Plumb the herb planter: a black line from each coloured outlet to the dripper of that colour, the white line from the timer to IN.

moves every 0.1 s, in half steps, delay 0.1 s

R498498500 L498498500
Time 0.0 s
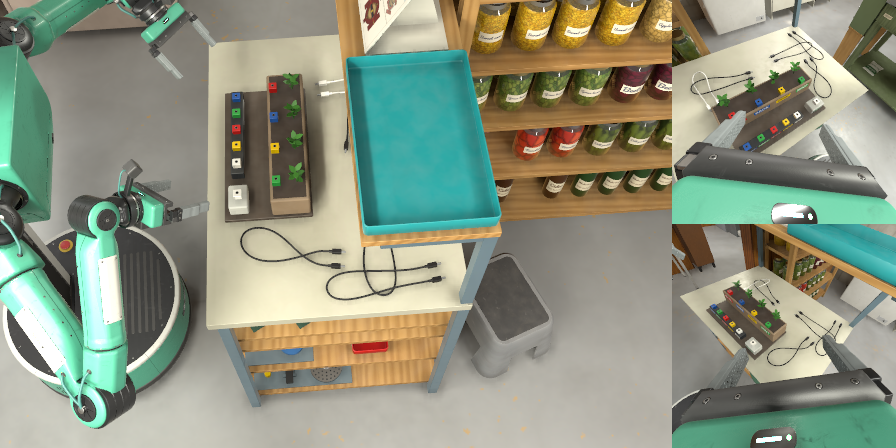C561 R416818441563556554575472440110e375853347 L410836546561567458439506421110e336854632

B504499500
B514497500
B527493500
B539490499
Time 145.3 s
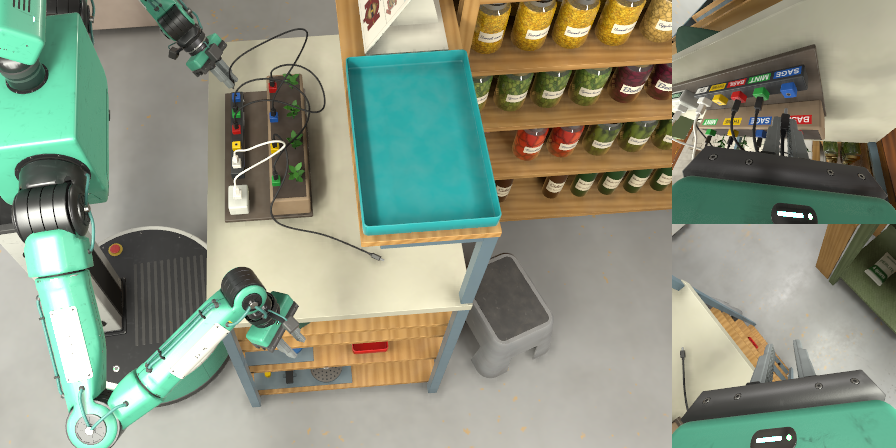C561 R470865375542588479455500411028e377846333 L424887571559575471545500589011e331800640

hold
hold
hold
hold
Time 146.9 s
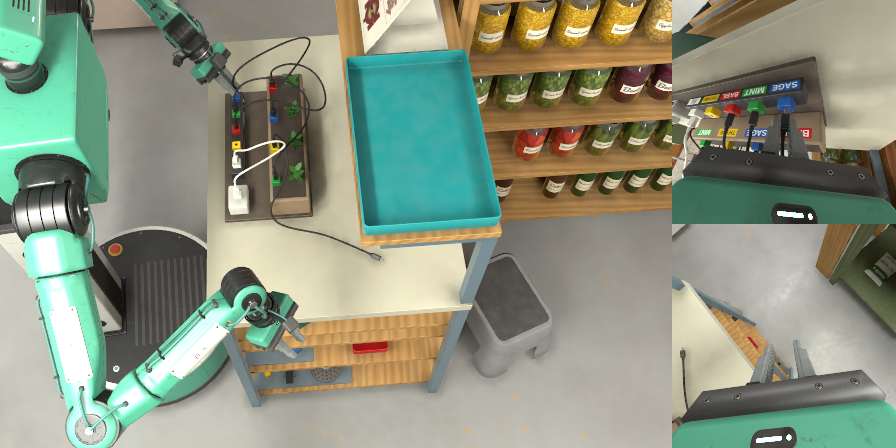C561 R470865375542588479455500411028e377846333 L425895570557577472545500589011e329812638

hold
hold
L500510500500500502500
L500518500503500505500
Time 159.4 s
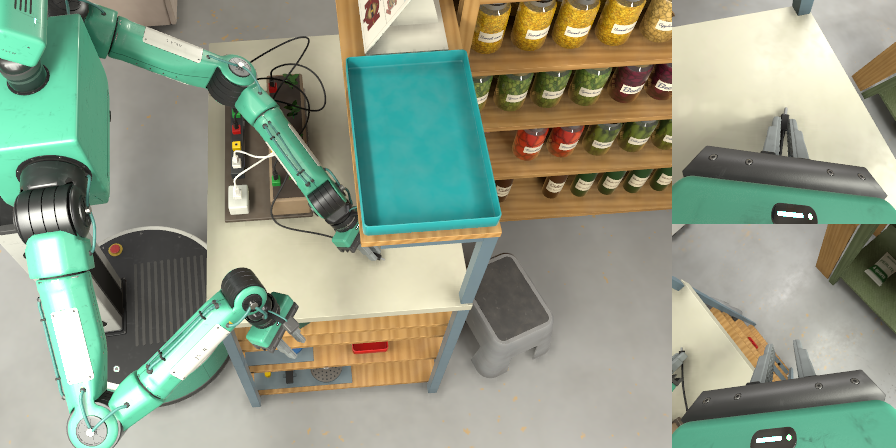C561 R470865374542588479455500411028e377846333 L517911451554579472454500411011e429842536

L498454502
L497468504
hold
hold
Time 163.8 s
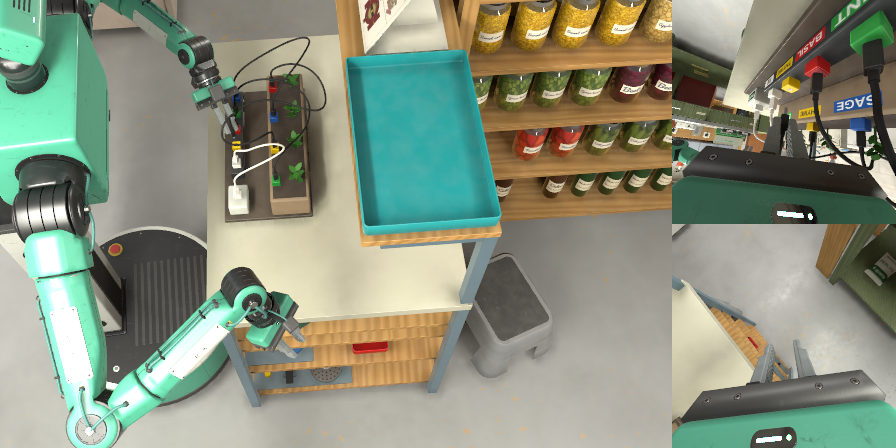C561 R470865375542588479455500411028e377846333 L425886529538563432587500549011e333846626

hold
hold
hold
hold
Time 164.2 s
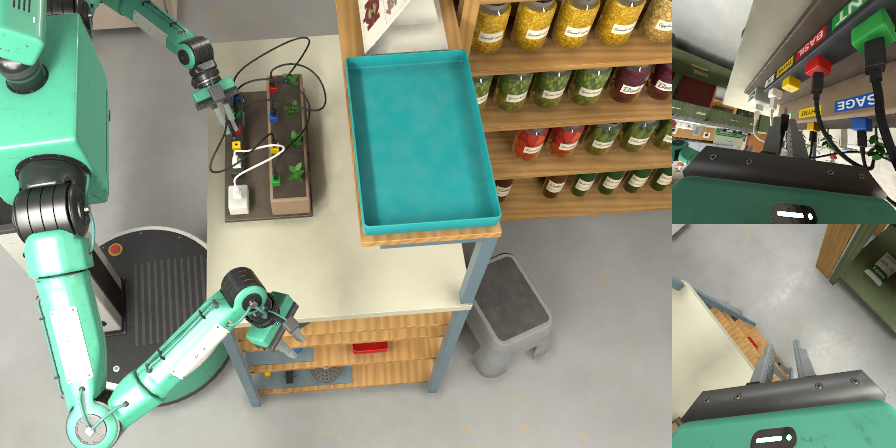C561 R470865375542588479455500411028e377846333 L425886529538563432587500549011e334846626

hold
hold
L502516498502500500500e500518488
L504532499
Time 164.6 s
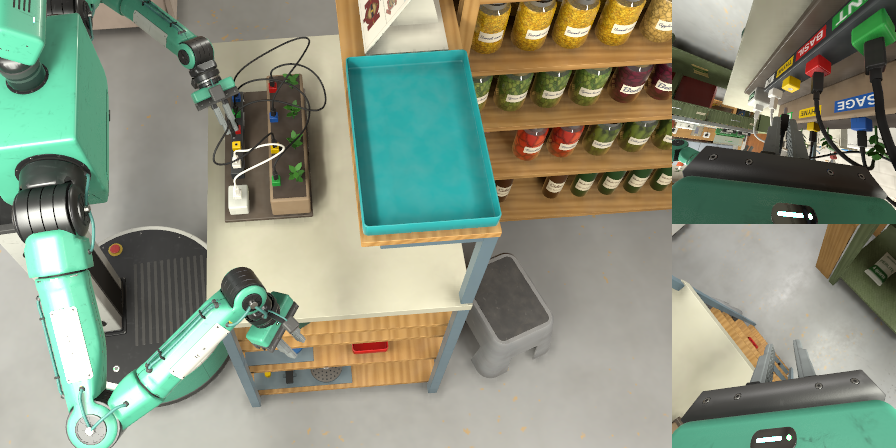C561 R470865375542588479455500411028e377846333 L425886529538563432587500549011e334846626

L502534498502500502500
L500528500
L500520502
L498514502
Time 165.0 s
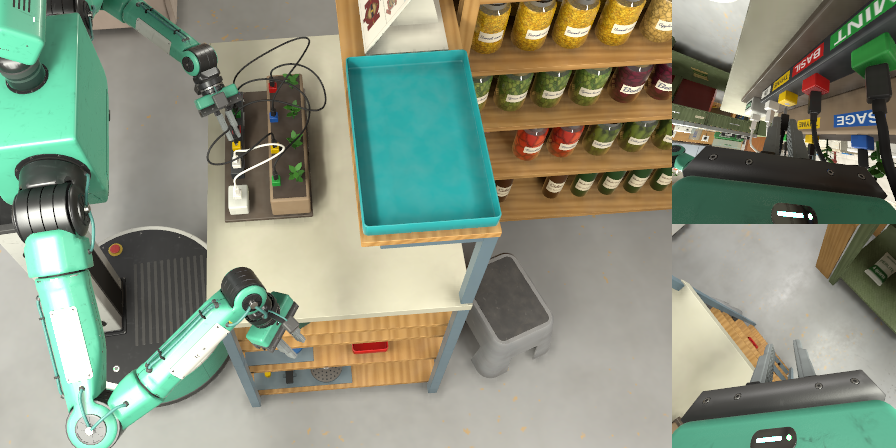C561 R470865375542588479455500411028e377846333 L426893529537564433587500549011e334850624

L498512500
L498516500
hold
hold
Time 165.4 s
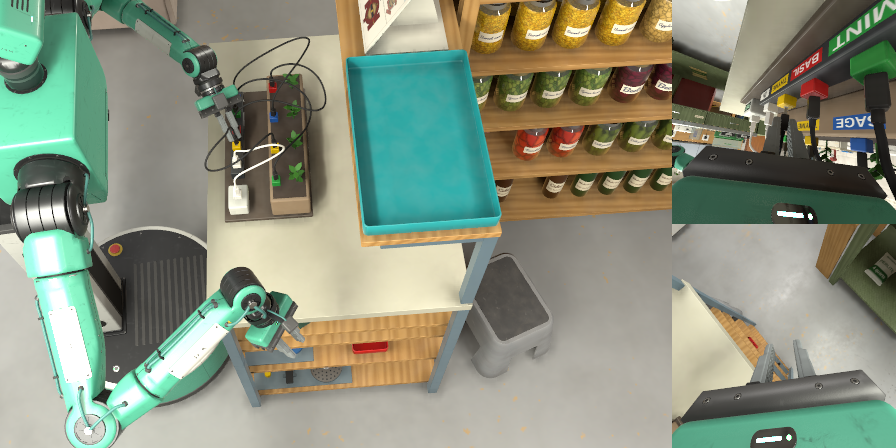C561 R470865375542588479455500411028e377846333 L426894529538563432587500549011e333850623

hold
hold
L498510500
L498506500
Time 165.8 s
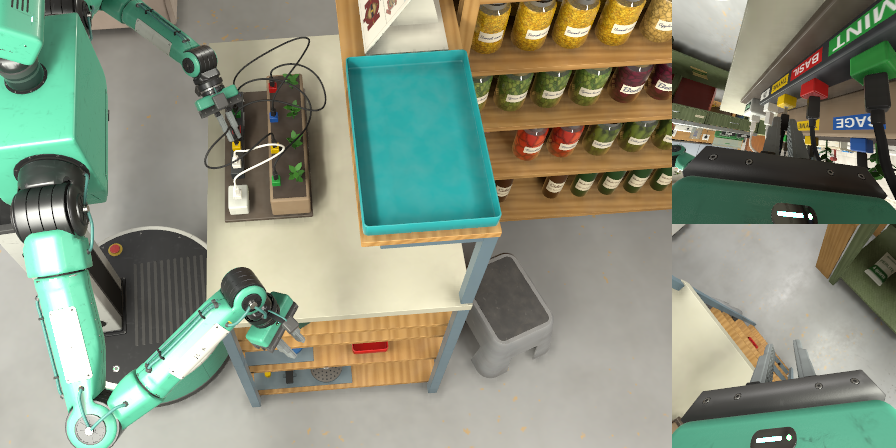C561 R470865375542588479455500411028e377846333 L426894529538563432587500548011e333850624

L496504501
L495504503
hold
L493504505
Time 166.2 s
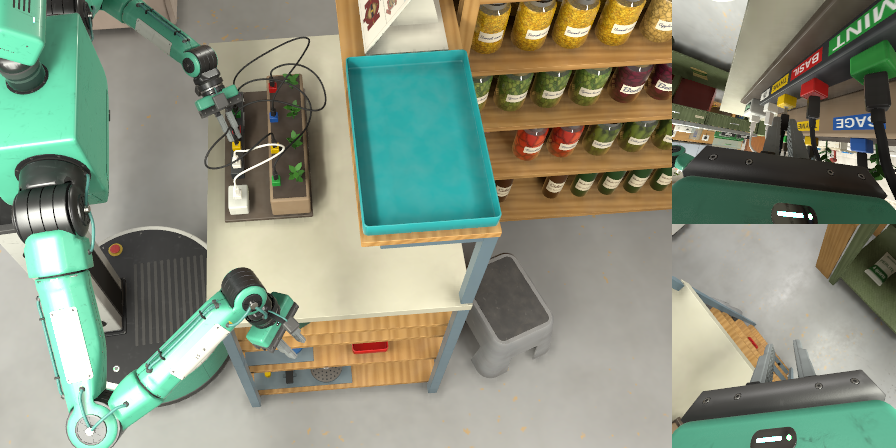C561 R470865374542588479455500411028e377846333 L426894529537564432587500549011e333850624

L493504507
L493504509
L495502505
hold
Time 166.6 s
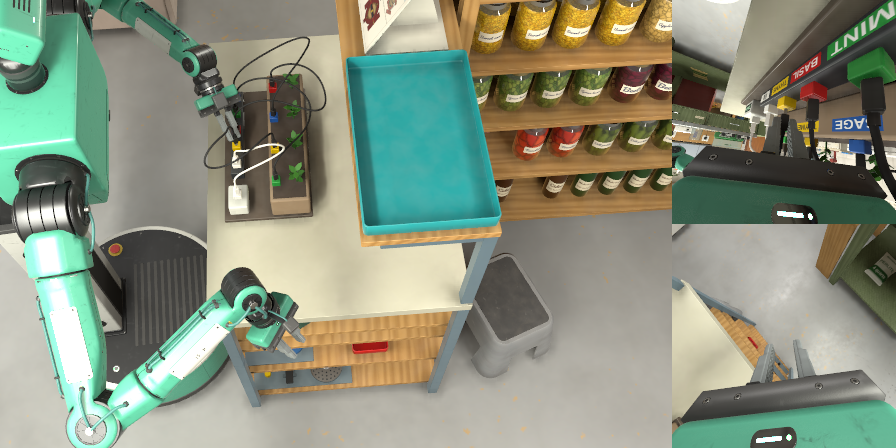C561 R470865374542588479455500411028e377846333 L426895530537564433587500549011e333849624

hold
L498508502
L498512500
hold
hold
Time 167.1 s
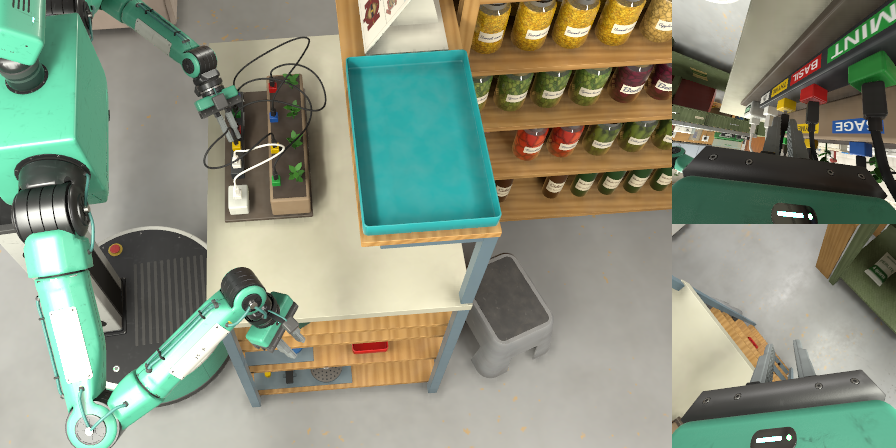C561 R470865375542588479455500411028e377846333 L426895529537564433587500549011e333850624

L498506502
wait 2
L498514500504500503500
L500520498508500503500
L500528498511500506500
L500530498513500508500
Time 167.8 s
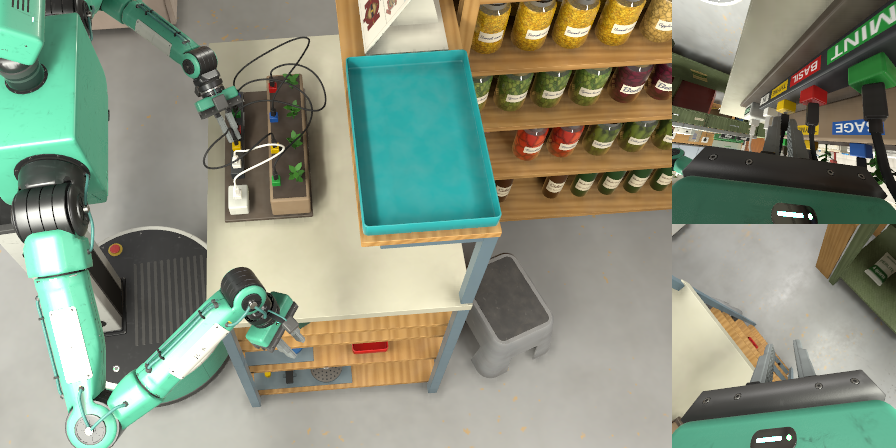C561 R470865375542588479455500411028e377846333 L426896529537565434587500548011e333851623

L498530498505500505500
L498530500496500499500
L498528502490500496500
L498526502492498499500
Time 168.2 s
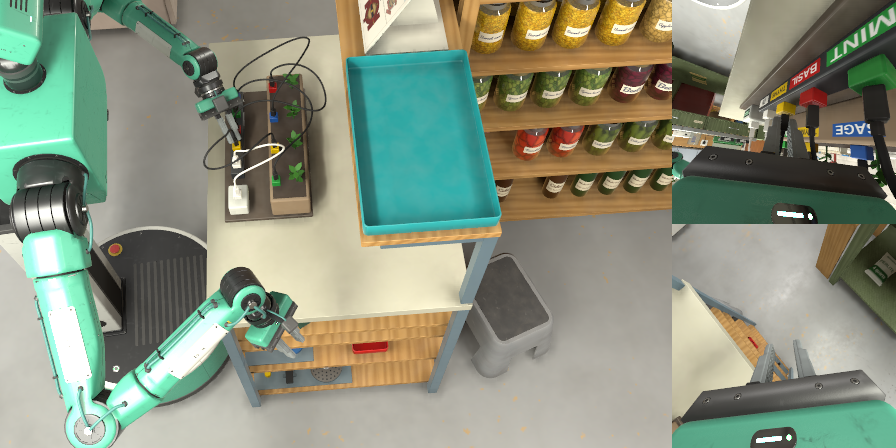C561 R470865375542588479455500411028e377846334 L426897529538565434587499548011e333851623

L498518502
L500510502503498505500
L500502502505500505500
L498498502
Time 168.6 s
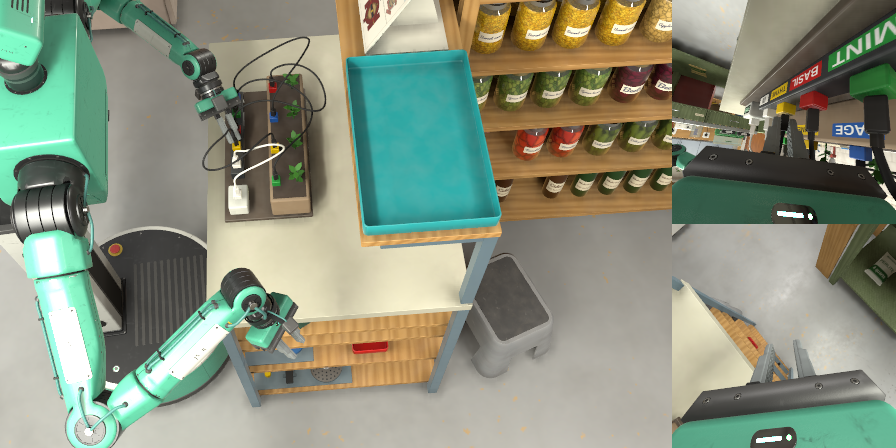C561 R470865374542588479455500411028e377846333 L426897529539561431587499549011e332850624

L498496502
hold
hold
L498496502500500500517
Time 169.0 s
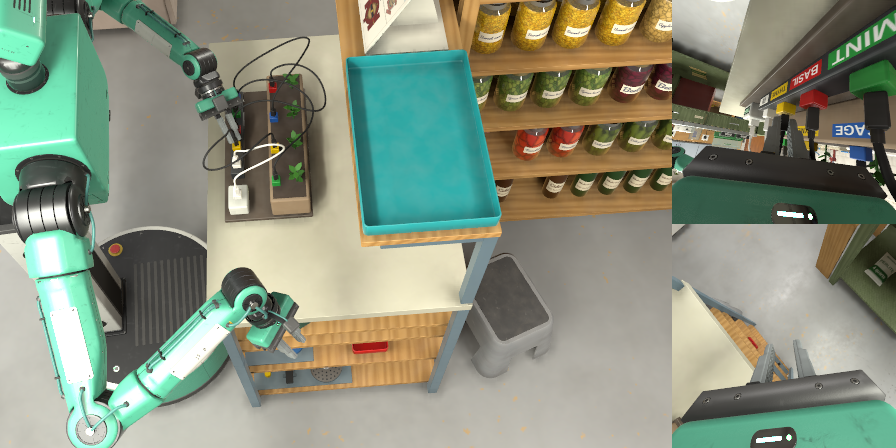C561 R470865374542588479455500411028e377846333 L426897529538563432587500549011e332850624

hold
hold
hold
L498492510502500500500
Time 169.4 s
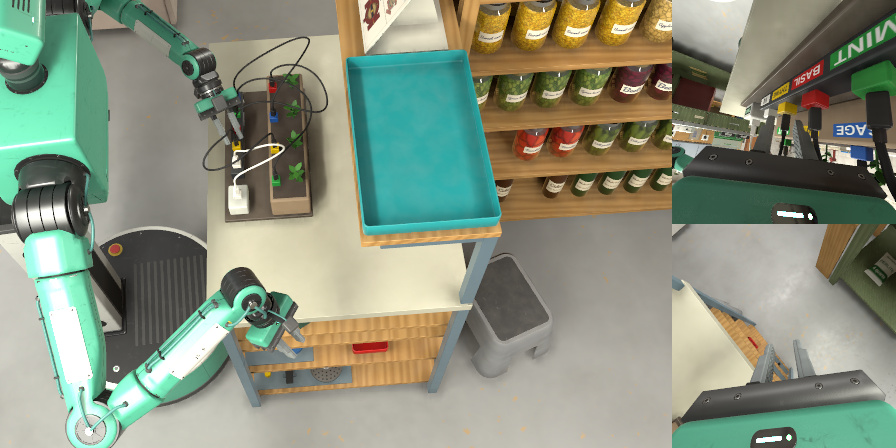C561 R470865374542588479455500411028e377846333 L425897529538563432587500549027e332850624

L490482523506500503500
L479468541519502511500
L466456562539502520500
L460438575549500526500
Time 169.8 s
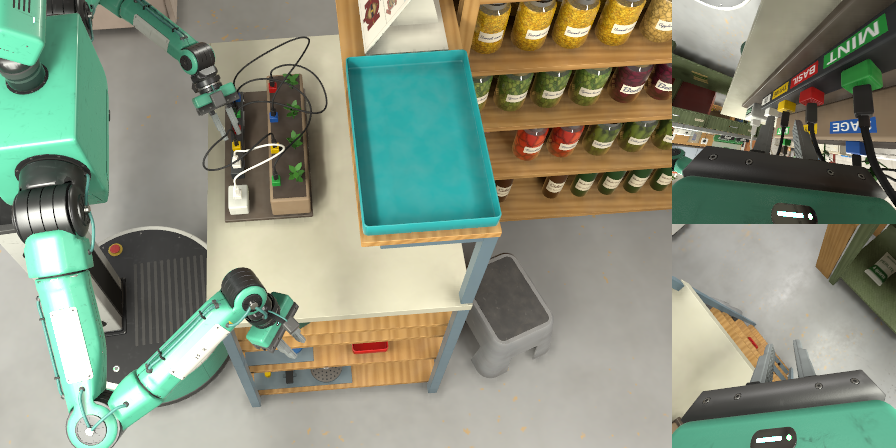C561 R470865374542588479455500411028e377846333 L423894533535568436587501548027e332845627

L457422578547500525500
L463402567534500517522
L474382549517500509500
L489372529
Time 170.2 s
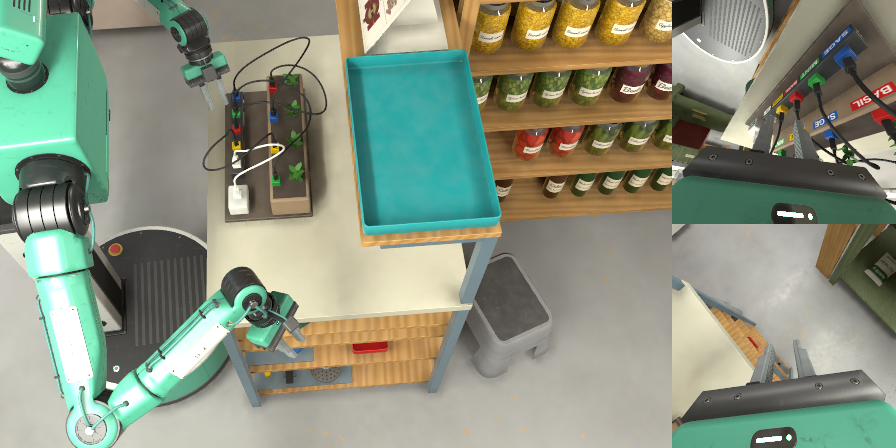C561 R470865375542588479455500411028e377846333 L416878548523589460587500549038e337828635

L508368513
L526370502
L537374496
L537396494
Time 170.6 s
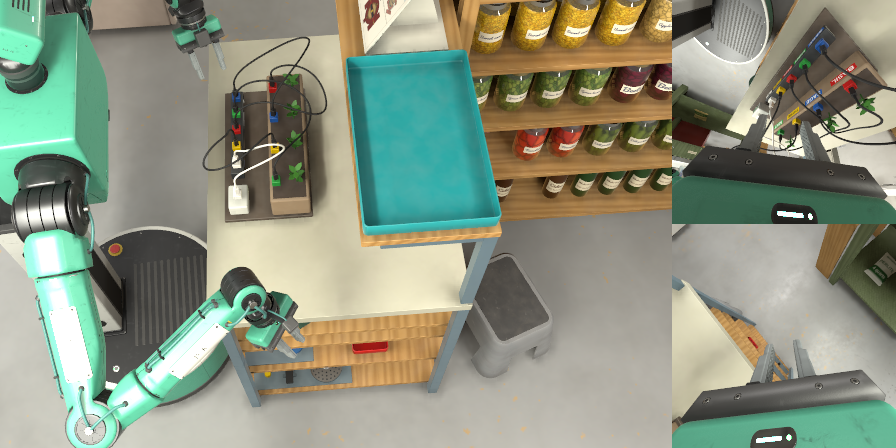C561 R470865375542588479455500411028e377846333 L417851552522590462587500549050e342817638

L525426494
L513456496
L502480498
hold
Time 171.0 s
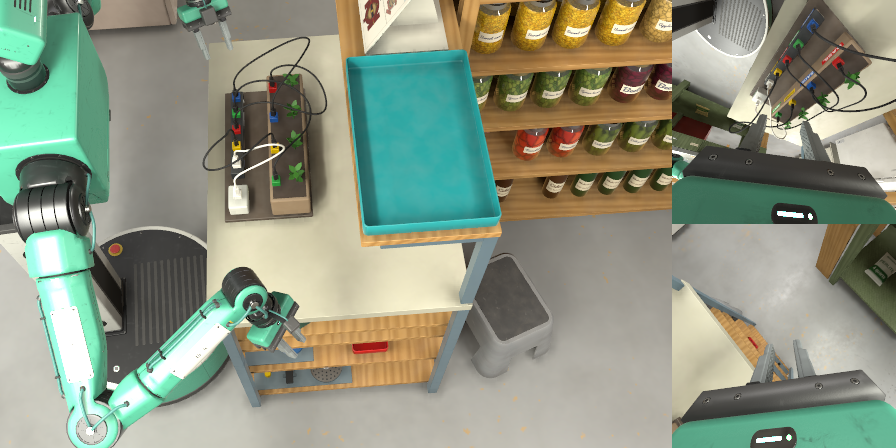C561 R470865375542588479455500411028e377846333 L423834551521590462587500549050e355823636

hold
hold
hold
hold
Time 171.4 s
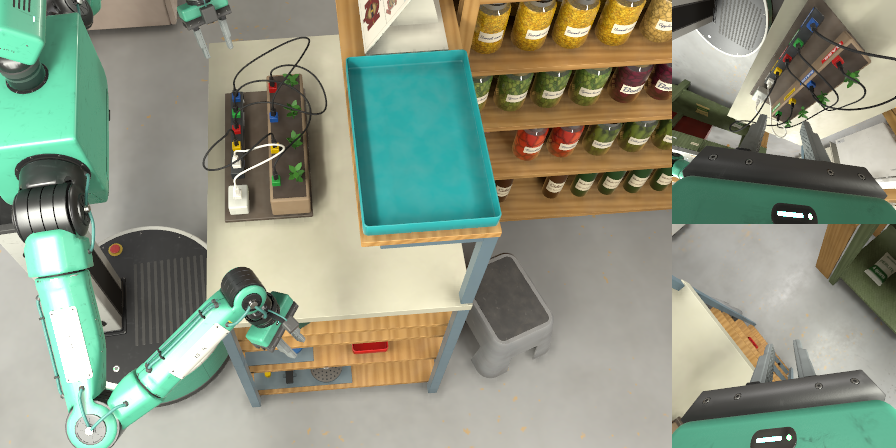C561 R470865375542588479455500411028e377846333 L423834551521590462587500549050e356823636

hold
hold
hold
hold
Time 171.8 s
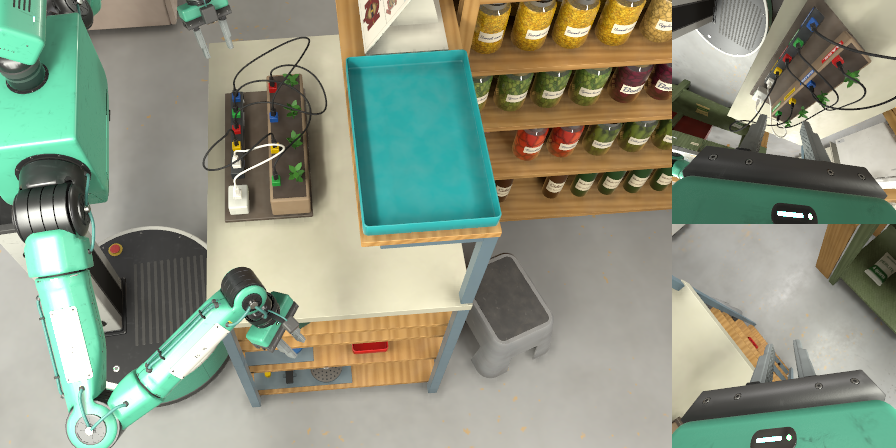C561 R470865375542588479455500411028e377846333 L423834551521590462587500549050e356823636

hold
hold
hold
hold
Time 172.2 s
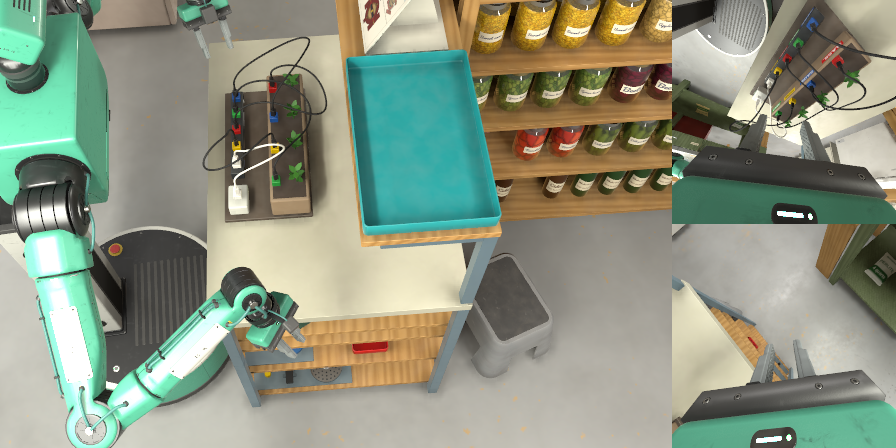C561 R470865375542588479455500411028e377846333 L423834551521590462587500549050e356823636

done
